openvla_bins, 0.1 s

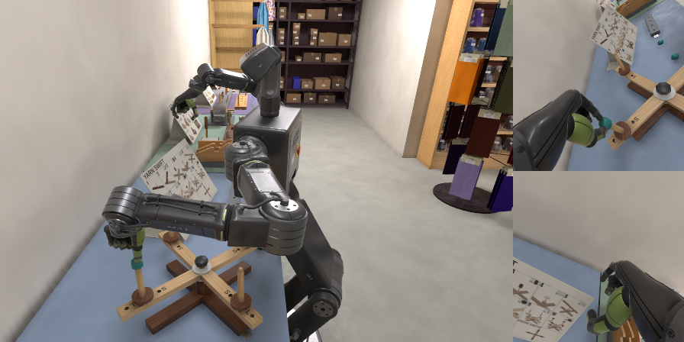R -313 -229 1440, -2 91 41, -96 -13 23, 39, tips 15 10 115, 15 84 115, 6 43 74, -10 41 66, -21 39 60. L -287 201 787, -1 90 43, 49 38 -78, 3, tips 15 -33 124, 16 -60 126, 7 -43 74, -10 -40 66, -21 -39 59. Base. Camera 772, 1 -91 -42

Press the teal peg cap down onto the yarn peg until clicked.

128 128 128 128 128 128 104 128 128 128 128 128 128 128 128 128 128 128 128 128 128 128 128 128 128 128 128 128 61 128 128 128 128 128 128 128 128 128 128 128 128 128 128 128 128 128 128
